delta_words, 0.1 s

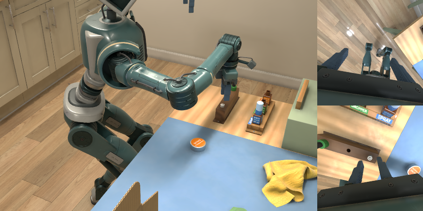R 251 778 1261, 1 100 -1, 10 -1 -100, 36. L 132 586 1712, 0 100 0, 15 0 -99, 110. Base. Camera 1687, 0 55 84, 100 0 0

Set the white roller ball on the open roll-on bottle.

R left 4 down 18 away 2 ccw 10 L right 0 B500500500
